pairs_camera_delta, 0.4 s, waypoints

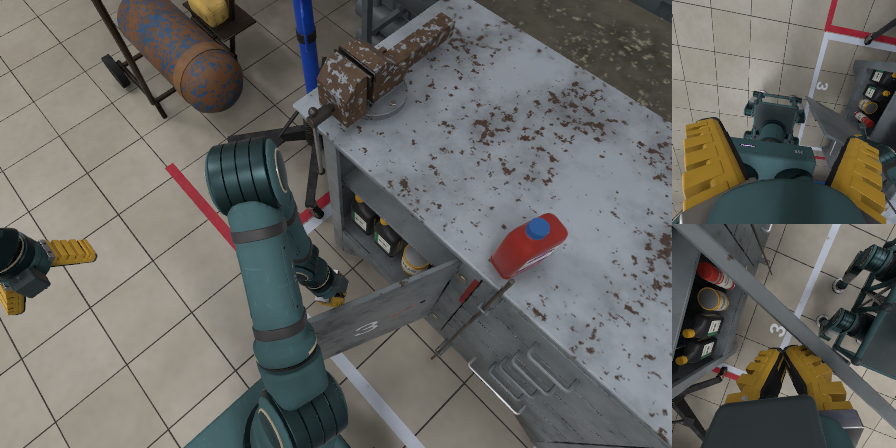R 5 173 1040, 40 50 77, -29 87 -41, 0. L -449 89 691, 5 43 90, 75 -62 25, 87. Camera 1772, -5 -43 -90

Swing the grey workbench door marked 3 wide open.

R: position x=+2 y=-7 z=-16 rotation rx=+0.8 ry=+0.0 rz=-0.5 | L: position x=+1 y=+1 z=-1 rotation rx=+0.1 ry=+0.0 rz=+0.0 grip=+1
